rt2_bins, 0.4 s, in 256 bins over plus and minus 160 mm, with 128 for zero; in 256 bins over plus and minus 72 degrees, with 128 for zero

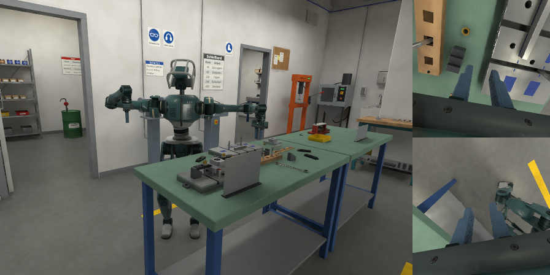R 318 -362 223, 0 0 -100, -97 -24 0, 26. L 355 554 128, 0 -1 -100, -79 -61 0, 28. Base. Camera 1966 80 502, -97 6 -23, 6 100 3

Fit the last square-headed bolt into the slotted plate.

0 128 128 128 128 128 128 194 190 172 121 128 129 127 191 128 128 128
